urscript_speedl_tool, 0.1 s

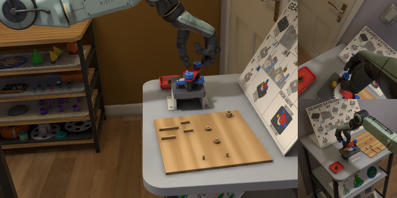R 117 359 937, 0 100 0, 98 0 19, 34, tips 20 30 149, 31 83 150, 8 83 150, -13 48 79. Camera 483, -3 45 89, 100 7 0

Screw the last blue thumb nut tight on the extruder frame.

speedl(in_tool([-0.006, 0.001, 0.002, 0.05, 0.01, -1.01]), a=5)
rq_move(180)
set_thumb([0.000, 0.000, 0.000])
set_index([0.000, 0.000, 0.000])
set_middle([0.000, 0.000, 0.000])
set_ring([0.000, 0.000, 0.000])
